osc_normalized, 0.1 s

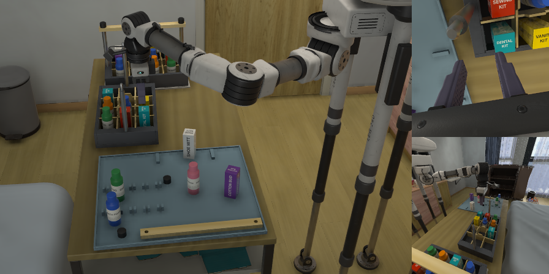R 780 -40 170, 1 0 -100, 6 -100 0, 37. Base. Camera 747 1297 959, -10 -81 -58, -99 12 0

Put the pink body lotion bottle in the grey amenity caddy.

[-0.067, 0.130, 0.003, 0.003, 0.007, 0.012, 0.33, 0.000, 0.000, 0.000]
